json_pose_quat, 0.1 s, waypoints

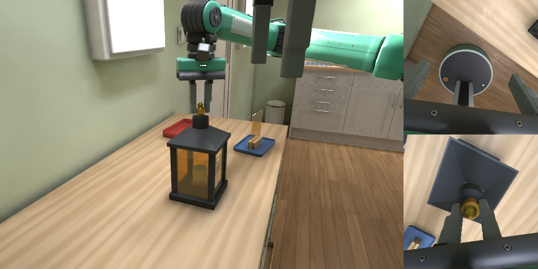R 639 -276 252, 0 0 -100, 99 17 0, 23. L 576 50 402, 0 0 -100, 0 -100 0, 110. Camera 685 373 434, -7 -93 -37, -100 7 1
{"right": {"position": [0.639, -0.276, 0.252], "rotation": [0.003, 0.645, 0.764, -0.001], "gripper": 0.023}, "left": {"position": [0.576, 0.050, 0.402], "rotation": [0.001, -1.000, 0.000, 0.001], "gripper": 0.110}}

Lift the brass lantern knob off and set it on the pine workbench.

{"right": {"position": [0.638, -0.275, 0.253], "rotation": [0.001, 0.445, 0.896, -0.004], "gripper": 0.014}, "left": {"position": [0.576, 0.051, 0.403], "rotation": [0.000, -1.000, 0.000, 0.000]}}
